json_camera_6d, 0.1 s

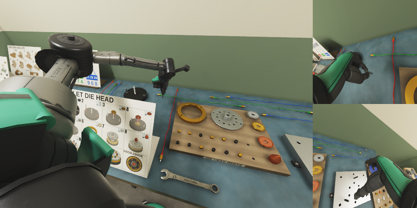R 637 -2 309, 3 75 66, 74 -46 49, 96, tips 15 -12 123, 21 106 124, 4 106 125, -13 107 122, -28 104 102. L 37 -72 695, 3 76 65, 35 61 -72, 0, tips 15 -37 124, 16 -56 126, 6 -45 62, -10 -42 56, -22 -42 51. Base. Head 38 39. Camera 519, -3 -76 -65
{"right": {"position": [0.637, -0.002, 0.309], "rotation": [-0.674, -0.470, 0.570, 0.738, -0.463, 0.490], "gripper": 0.096, "thumb": [0.015, -0.012, 0.123], "index": [0.021, 0.106, 0.124], "middle": [0.004, 0.106, 0.125], "ring": [-0.013, 0.107, 0.122], "little": [-0.028, 0.104, 0.102]}, "left": {"position": [0.037, -0.072, 0.695], "rotation": [0.938, -0.249, 0.242, 0.346, 0.606, -0.716], "gripper": 0.000, "thumb": [0.015, -0.037, 0.124], "index": [0.016, -0.056, 0.126], "middle": [0.006, -0.045, 0.062], "ring": [-0.010, -0.042, 0.056], "little": [-0.022, -0.042, 0.051]}, "base": [0.000, 0.000, 0.000], "head": [0.665, 0.676]}

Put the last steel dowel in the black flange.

{"right": {"position": [0.637, -0.002, 0.309], "rotation": [-0.673, -0.469, 0.571, 0.738, -0.462, 0.491], "gripper": 0.096, "thumb": [0.015, -0.012, 0.123], "index": [0.021, 0.106, 0.124], "middle": [0.004, 0.106, 0.125], "ring": [-0.013, 0.107, 0.122], "little": [-0.028, 0.104, 0.102]}, "left": {"position": [-0.015, -0.092, 0.731], "rotation": [0.904, -0.301, 0.304, 0.426, 0.582, -0.692], "gripper": 0.000, "thumb": [0.016, -0.045, 0.122], "index": [0.017, -0.048, 0.123], "middle": [0.006, -0.045, 0.062], "ring": [-0.011, -0.042, 0.057], "little": [-0.022, -0.042, 0.051]}, "base": [0.000, 0.000, 0.000], "head": [0.664, 0.676]}
